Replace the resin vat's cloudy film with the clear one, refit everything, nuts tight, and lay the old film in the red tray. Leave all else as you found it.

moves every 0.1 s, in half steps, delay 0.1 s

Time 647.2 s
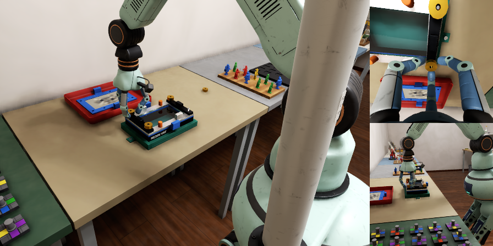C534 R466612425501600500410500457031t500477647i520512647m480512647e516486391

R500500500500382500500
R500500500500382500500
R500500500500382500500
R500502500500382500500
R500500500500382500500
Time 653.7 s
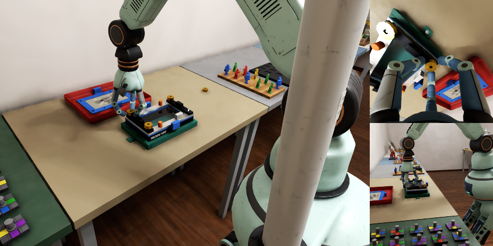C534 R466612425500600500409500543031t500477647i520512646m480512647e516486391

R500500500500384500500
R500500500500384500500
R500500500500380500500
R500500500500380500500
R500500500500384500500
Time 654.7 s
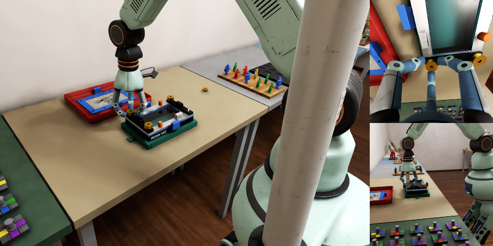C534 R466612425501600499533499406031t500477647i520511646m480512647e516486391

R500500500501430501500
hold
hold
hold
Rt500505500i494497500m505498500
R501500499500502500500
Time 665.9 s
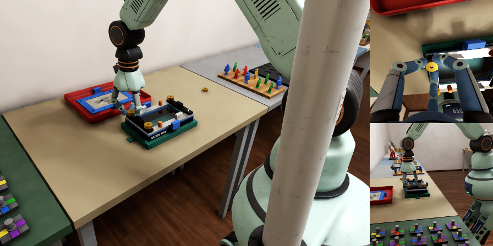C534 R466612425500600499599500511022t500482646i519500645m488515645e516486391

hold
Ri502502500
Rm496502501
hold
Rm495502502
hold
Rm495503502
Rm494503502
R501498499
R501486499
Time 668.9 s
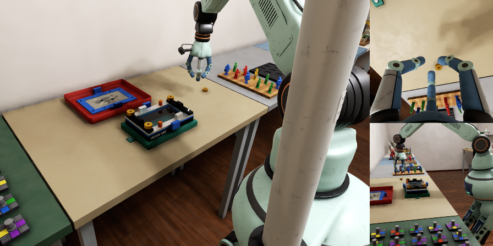C534 R527607498501600499499501600032t500476646i521512646m479512646e544500425

R541564549501456501500
R522566528503464500500
R509552510501474499500
R501528501501486499500
R500510500
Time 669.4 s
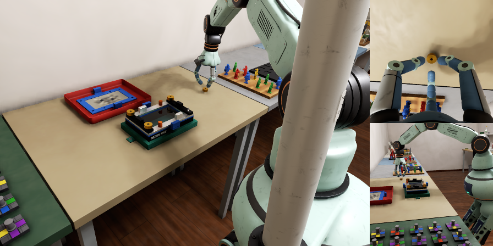C534 R537621510501600499463501593032t500476646i521512646m479512646e549516435

hold
hold
hold
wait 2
R499512499500506500500
R497524500500512500500
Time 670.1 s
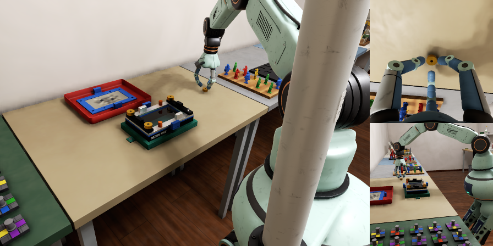C534 R537622510501600500462501593032t500476646i521512646m479512646e548516435

R499526501
R500520500
R500512500
hold
R500500500
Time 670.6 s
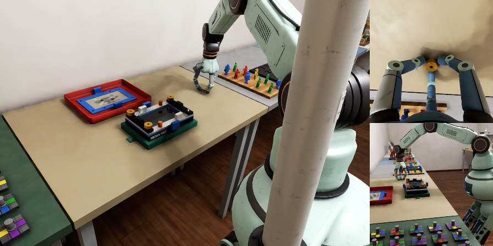C534 R537627510501600499467501594032t500476646i521512646m479512646e548519436

R500500500500502500500
hold
hold
Rt500504500i497498500m503498500
hold
Rt500504500i496498500m504498500
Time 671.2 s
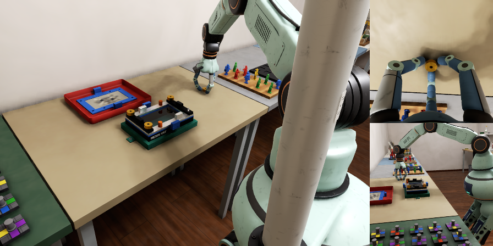C534 R537627510501600499467501595030t500477646i520511646m480512646e548519436

Rt500504500i496498500m504498500
Rt500504500m504498500
Rt500501500i499500500m500499500
Rt500504498i494496497m506496497
Rt500509495i487493493m512492493
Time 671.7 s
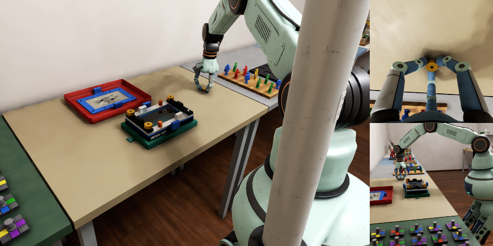C534 R537627510501600499467501595023t500481647i517510647m483510647e548519436

Rt500512494i484491491m516490491
Rm516491491
hold
hold
R500486500
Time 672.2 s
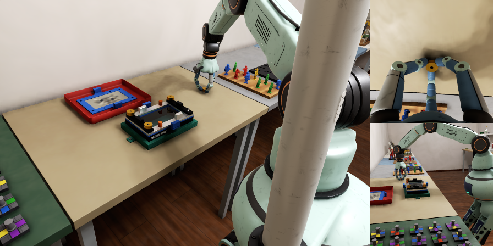C534 R537627510501600499467501595019t500483646i515509646m484509646e548519436

R500468500500494500500
R501452499500472500500
R499436496500446500500
R494422484500424500500
R491418468500412500500
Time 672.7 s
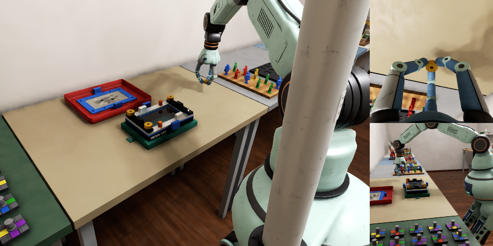C534 R536615509501600500442501581019t500483646i515509646m484509646e548513433

R481434442499404499500
R474458419499402499500
R472482408497404500500
R472496405497406500500
R472500405499406499500
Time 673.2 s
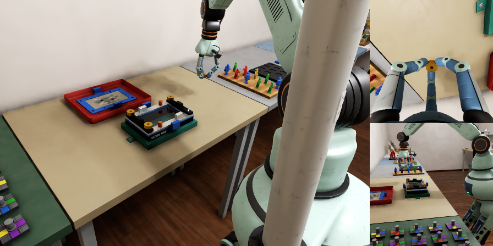C534 R530603489500600500400500504019t500483646i515509646m484509646e546493420

R470500403499404499500
R469500402499402499500
R470500403497404500500
R470500403497404500500
R472500405499404499500
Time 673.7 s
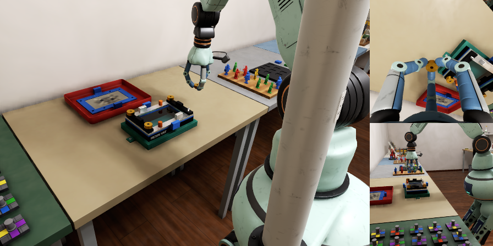C534 R522603462501600500436500423019t500483646i515509646m484509646e543480405

R472500408499408499500
R474500416497416500500
R480500432499432501500
R485500449499450501500
R493500474497472500500
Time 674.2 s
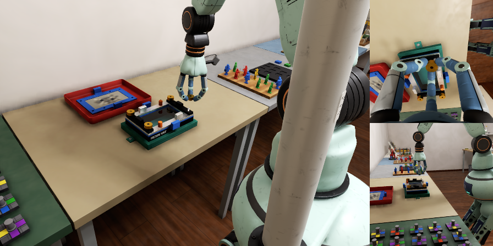C534 R515603440501600500508500400019t500483646i515509646m484509646e541472392

R498500494
hold
hold
hold
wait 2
R500508500500494500500
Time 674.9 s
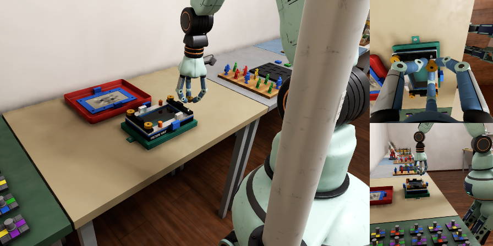C534 R515603438501600499516499401019t500483646i515509646m484509646e541472391

R501518501500488500500
R501522501499486501500
R501522501499486501500
R500516500
R500508500
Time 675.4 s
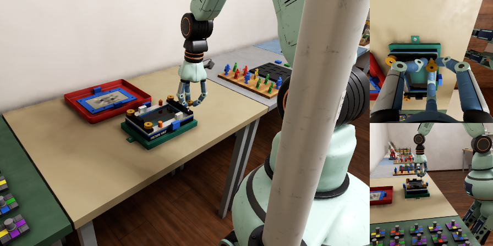C534 R515607438501600498525498403019t500483646i515509646m484509646e540474394

R500508500
R500512500
R500514500
R500512500
R500506500
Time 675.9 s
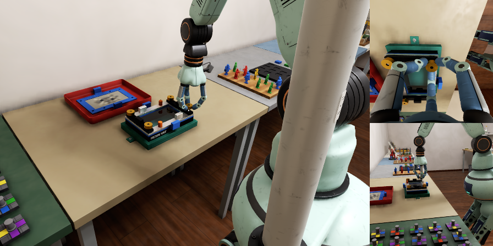C534 R515610438501600499526498403019t500483646i515509646m484509646e538476396

R500502500500498500500
hold
hold
hold
R500502500500550500500
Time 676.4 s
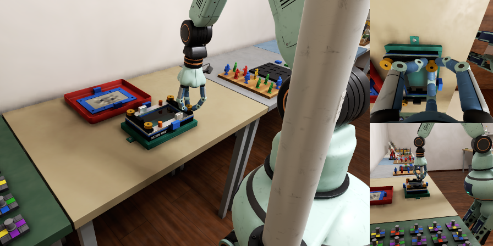C534 R515611438501600499527499404019t500483646i515509646m484509646e538476396

R500504500500600500500
R500504500500616500500
R500502500499618501500i484495492
R500502500499616501500
R500502500500618500500
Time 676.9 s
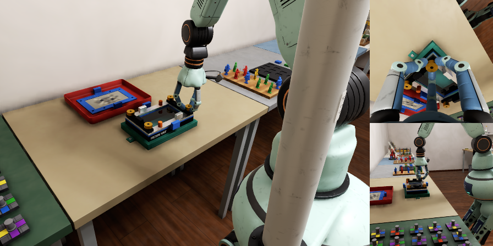C534 R515611438499600499439498421019t500483646i516507646m485510646e538476396

R500502500500618500500
R500502500500618500500
R500502500500620500500
R500502500500618500500i483496492m513489492
R500502500500618500500
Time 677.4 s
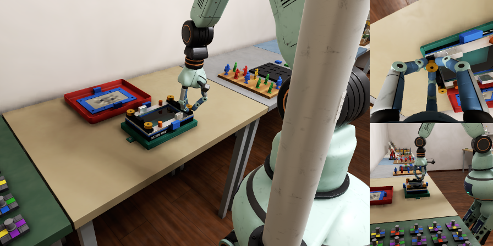C534 R515611438500600500402500520019t500483645i516508646m485510646e538476396

R499502501500618500500
R499502501500618500500
R499502501500618500500
R499502501501616501500
R500502503503618500500
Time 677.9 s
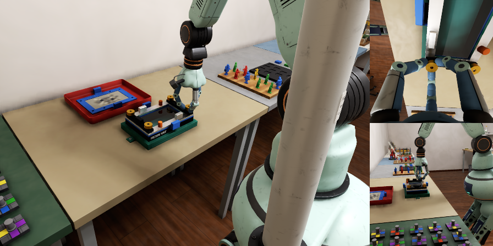C534 R515611438501600500475500597019t500483646i515508646m485509646e538476396

R500502503500618500500
R500502503500620500500
R501502501500620500500
R501502501500616500500
R501502501500616500500
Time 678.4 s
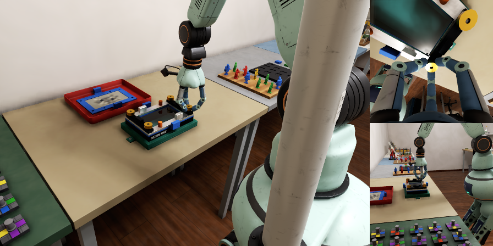C534 R514611438502600500577499564019t500483646i515508645m484509646e538476396

R501502501500618500500
R501502501501618499500
R501502501501618499500
R500502500500616500500
R500502500500610500500
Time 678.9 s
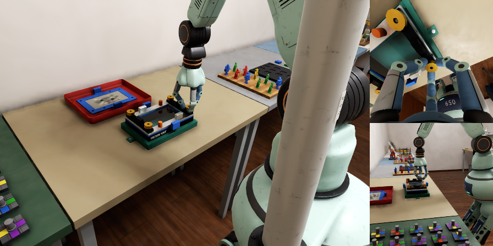C534 R514612438502600499592498460019t500483646i515508645m484509646e537476396

R500502500500570500500
R500502500500524500500
hold
hold
R501498499503498500500t500506498i492498497m508495497
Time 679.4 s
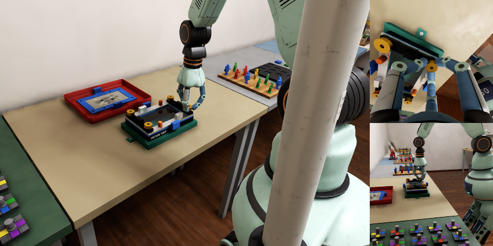C534 R515612438501600498567498426019t500483646i515509645m484509646e538476397

R501496499504490502500t500499500i499500500m501500500
R500498497501448501500t500498500i502501500m498501500
R500498500500404500500t500498499i502501499m498502499
R500498500500386500500i502501499
R500500500500384500500t500499500m499501500
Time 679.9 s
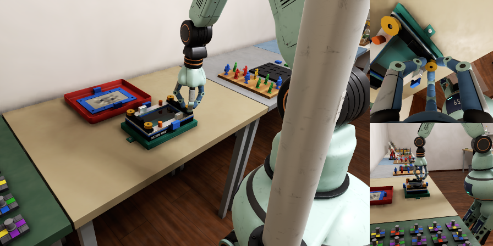C534 R515611438501600500594499466025t500480646i517510645m482510646e538476396

R500500500500382500500
R500500500500380500500
R500500500500382500500
R500500500500382500500t500499500i502501501
R500500500500382500500t500498500m499501500
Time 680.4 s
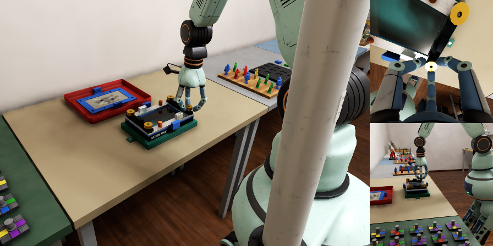C534 R515611438501600500563500578027t500479646i518511645m481511646e538476396

R500500500500382500500
R500500500500382500500t500499501m499501501
R500500500500382500500
R500500500499382499500
R499500501499384499500
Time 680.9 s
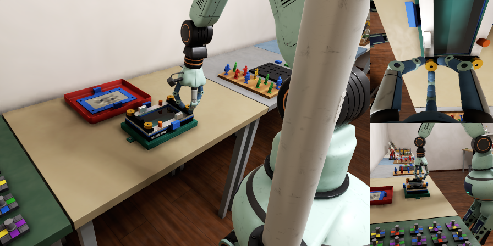C534 R515611438500600500468501595030t500477647i519511646m479512647e538476396

R499500501500384500500
R500500500500382500500
R501500499500384500500
R500500500500384500500
R500500500500382500500
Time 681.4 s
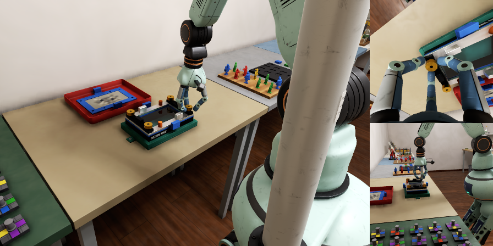C534 R515611438500600499401501513030t500477647i519511646m479512647e538476396

R500500500500382500500
R500500500500382500500
R500500500500382500500
R500500500500382500500
R500500500500382500500
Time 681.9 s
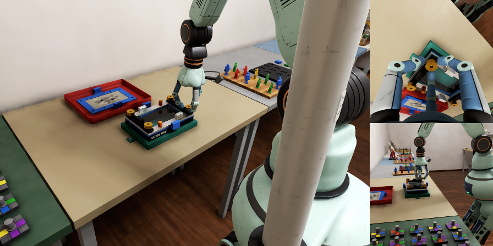C534 R515611438500600499445499417030t500477647i519511646m480512647e538476396

R500500500501382499500
R500500500501388499500
R500500500500432500500
hold
hold
